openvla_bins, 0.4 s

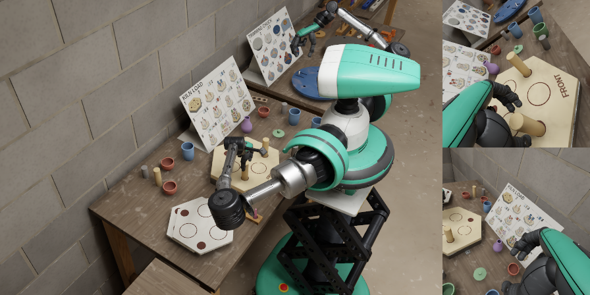R 359 -411 1793, -2 92 40, -100 -5 7, 42, tips 15 18 124, 24 75 125, 6 75 126, -10 41 66, -22 39 59. L 99 63 1650, 1 73 68, -34 64 -69, 46, tips 15 -17 125, 24 -77 126, 6 -77 126, -10 -40 64, -22 -40 58. Base. Camera 1322, -1 -73 -68

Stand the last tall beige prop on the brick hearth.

128 128 128 128 128 128 111 128 128 128 128 128 128 128 128 128 128 128 128 128 128 128 103 110 116 128 121 122 149 128 128 128 128 128 128 128 128 128 128 128 129 129 129 129 128 128 128
